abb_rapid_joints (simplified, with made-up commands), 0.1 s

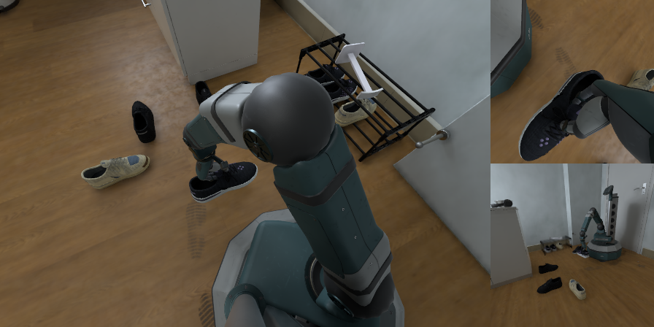R joints -65 35 110 35 -71, 271 380 254, 43 -42 -80, -58 55 -60, 15, tips 15 30 124, 21 60 125, 4 60 125. Torso joints 16. Base. Head 20 63. Camera -1 195 948, 43 15 -89, 34 -94 0
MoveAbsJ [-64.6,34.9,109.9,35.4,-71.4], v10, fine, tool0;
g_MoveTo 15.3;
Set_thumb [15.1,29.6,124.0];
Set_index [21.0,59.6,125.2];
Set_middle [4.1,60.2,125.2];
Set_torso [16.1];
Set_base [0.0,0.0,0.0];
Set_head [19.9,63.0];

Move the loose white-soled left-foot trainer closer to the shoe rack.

MoveAbsJ [-62.6,35.3,109.8,35.1,-70.9], v80, fine, tool0;
g_MoveTo 0.4;
Set_thumb [17.0,44.0,120.0];
Set_index [20.4,49.3,121.6];
Set_middle [4.2,54.9,123.1];
